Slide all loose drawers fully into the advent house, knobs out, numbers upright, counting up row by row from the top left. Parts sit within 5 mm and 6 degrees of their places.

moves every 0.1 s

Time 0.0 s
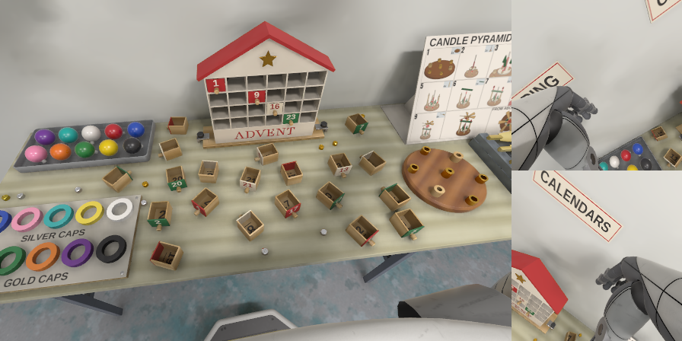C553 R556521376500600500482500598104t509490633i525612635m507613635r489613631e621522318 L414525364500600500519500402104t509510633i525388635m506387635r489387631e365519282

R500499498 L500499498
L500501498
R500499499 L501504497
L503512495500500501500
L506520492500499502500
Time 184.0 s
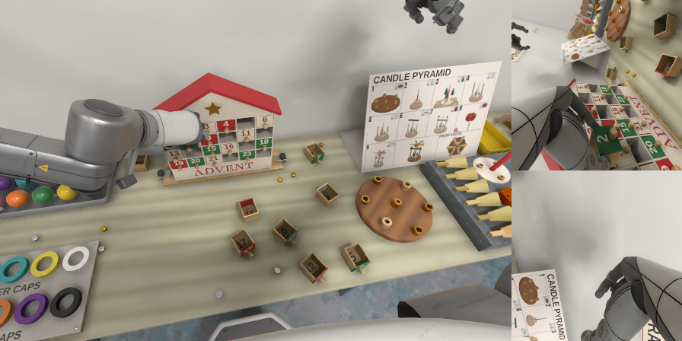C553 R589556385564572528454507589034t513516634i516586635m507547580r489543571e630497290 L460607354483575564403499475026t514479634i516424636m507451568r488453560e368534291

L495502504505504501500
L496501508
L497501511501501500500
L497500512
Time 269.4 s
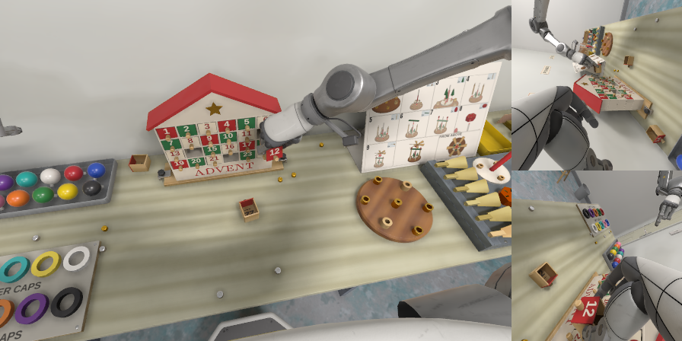C553 R511617356487591538405500468025t514521634i517577635m507548568r489546560e610523328 L381581332497572569400503493035t513484634i516415636m507453580r489457571e351520216

R499499508t501515497
hold
hold
Rt501514497
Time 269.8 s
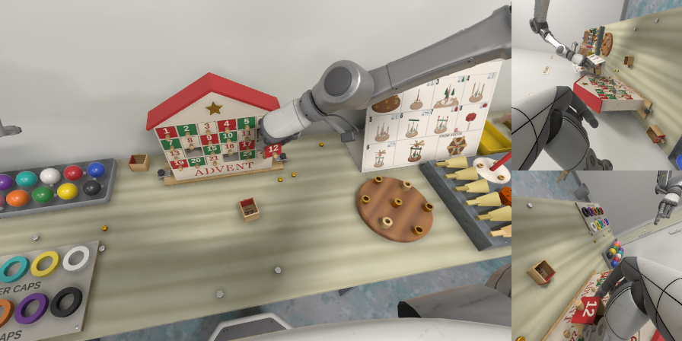C553 R511617358487591539405500468025t514521634i517577635m507548568r489546560e609523329 L381580332497572569400503493035t513484634i516415636m507453580r489457571e351520216

Rt501514497
R502500502t501515497
R502499505
R500499508
R499499509
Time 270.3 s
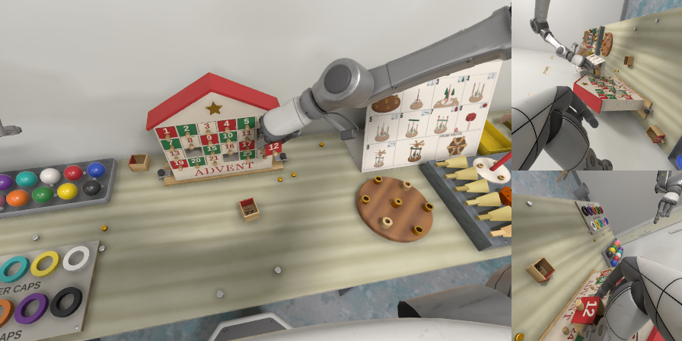C553 R511617360487591539405500468025t514521634i517577635m507548568r489546560e610524329 L381580332497572569400503493035t513484634i516415636m507453580r489457571e350520216

R499500507
R501499505
R501497503500501501500
R501497501501502501500
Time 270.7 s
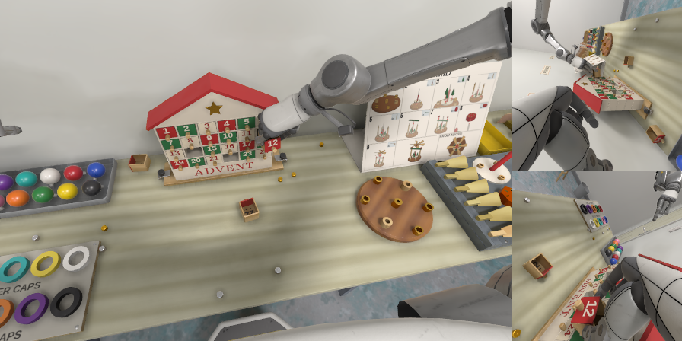C553 R510617362487591538405500468025t514521634i517577635m507548568r489546560e610525329 L381580332497572569400503493035t513484634i516415636m507453580r489457571e351520216

R500499500505505502500
R498502499508508502500
R496504499510510503500
R496503500510510503500
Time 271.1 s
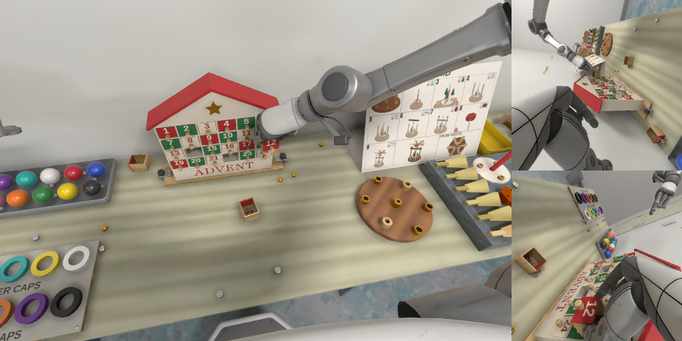C553 R509617363488587548403499478025t514521634i517577635m507548568r489546560e606521330 L381580332497572569400503493035t513484634i516415636m507453580r489457571e350520216

R497502502507507502500
R498502505504504500500
R499502508502502500500
R498501511
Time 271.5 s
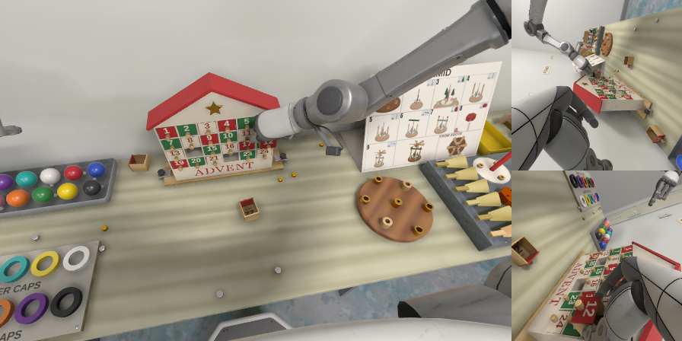C553 R508618366491583555401499485025t514521634i517577635m507548568r489546560e600517333 L381580332497572569400503493035t513484634i516415636m507453580r489457571e351520216

R499500511
R499499510
R500499505
hold
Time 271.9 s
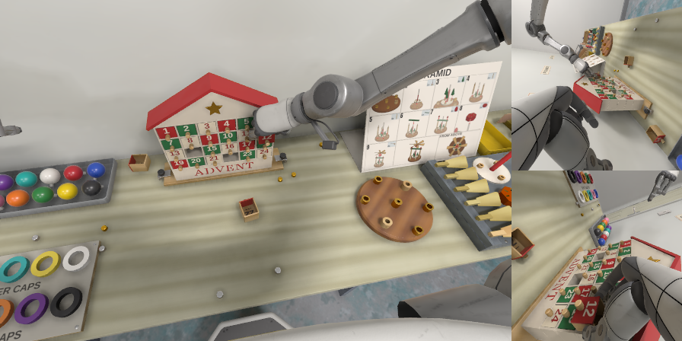C553 R507618370491583555401499485025t514521634i517577635m507548568r489546560e600519333 L381580332497572569400503493035t513484634i516415636m507453580r489457571e351520216

R501499499
hold
Rt501511498i501489498
Rt500504500i500496500
Rt500499500i500501500
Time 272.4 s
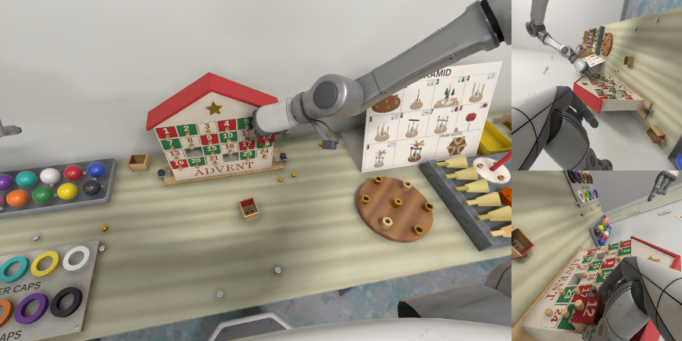C553 R507618370491583555401499485026t514521634i516577636m507548568r489546560e600519333 L381580332497572569400503493035t513484634i516415636m507453580r489457571e351520216

hold
Rt500499500i500501500
hold
Rt499497500i500503500
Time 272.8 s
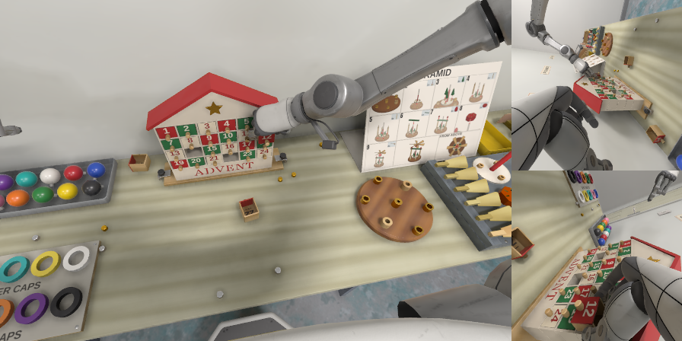C553 R507618370491583555401499485029t513519634i516579636m507548568r489546560e600519333 L381580332497572569400503493035t513484634i516415636m507453580r489457571e351520216

Rt499496500i500503500
Rt499497500i500504500m500500501r500499501
Rt500499500m500499506r500498505
Rt500501500i500502500r500499506
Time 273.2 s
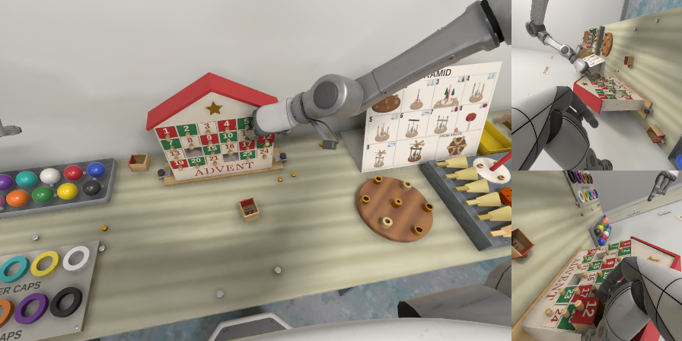C553 R507618370491583555401499485033t513516634i516583636m507548571r489545563e600519333 L381580332497572569400503493035t513484634i516415636m507453580r489457571e351520216

Rm500500506r500499506
R501499498i500502500m500500506r500499506
R502499493t500499500m500499506r500499506
R503499487r500499505
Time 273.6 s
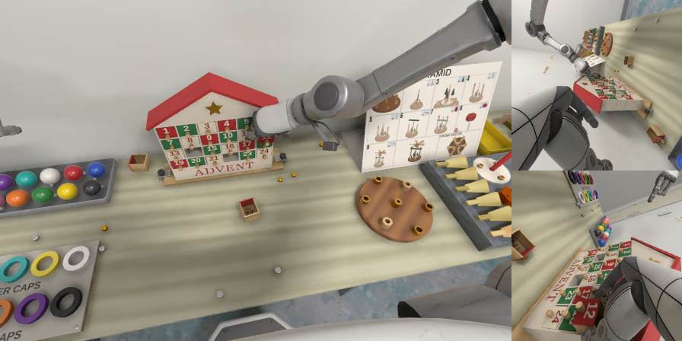C553 R507618368491583555401499485033t513516634i516585636m507547579r489544570e600519333 L381580332497572569400503493035t513484634i516415636m507453580r489457571e351520216

R504501481r500500502
R504503476e493492501
R500505478
R494507484
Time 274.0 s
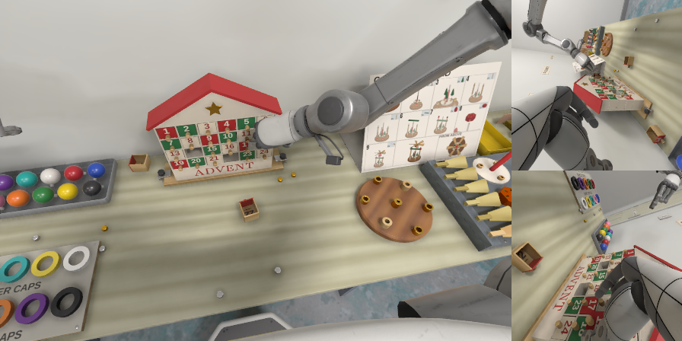C553 R508620360491583555401499485034t513516634i516585636m507547580r489544572e598516333 L381581332497572569400503493035t513484634i516415636m507453580r489457571e350520216

R488510489e483507510
R484509494e484510511
R485505498e486508509
R489501501e489504506
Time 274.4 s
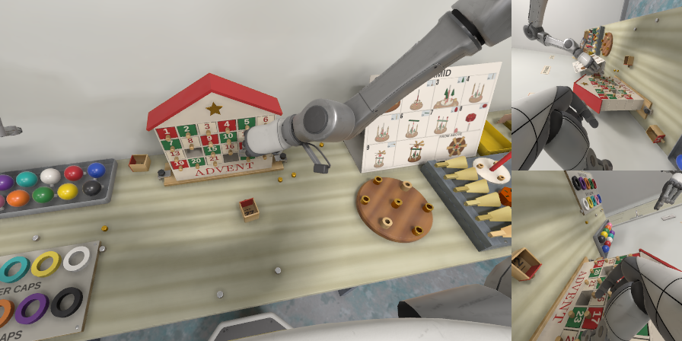C553 R502623359491583555401499485034t513516634i516585636m507547580r489544572e591518337 L381581332498572569400503493035t513484634i516415636m507453580r489457571e351520216

R494499505e495503503
R497498510
R499499513
R499499512
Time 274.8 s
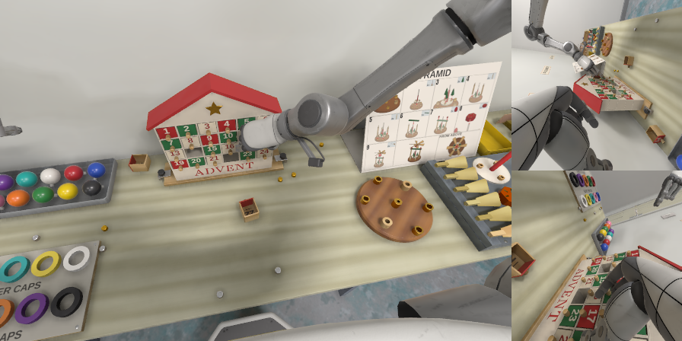C553 R500623363491583555401499485034t513516634i516585636m507547580r489544572e590519338 L381581332497572569400503493035t513484634i516415636m507453580r489457571e351520216

R500499511
R499499509
hold
hold
